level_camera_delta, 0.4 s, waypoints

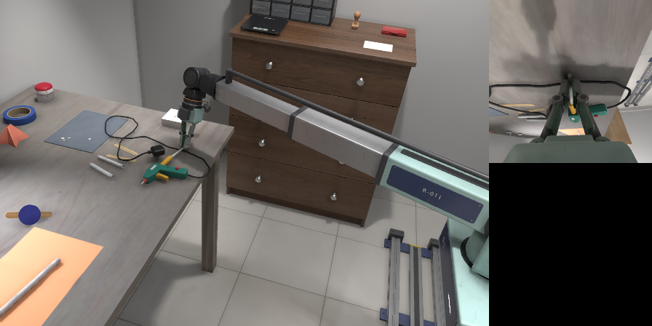R -157 827 1251, -17 94 -29, 87 1 -50, 6. Base. Camera 855, 3 58 81, 100 -6 0

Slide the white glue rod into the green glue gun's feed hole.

R496500509499492500494 B500500500
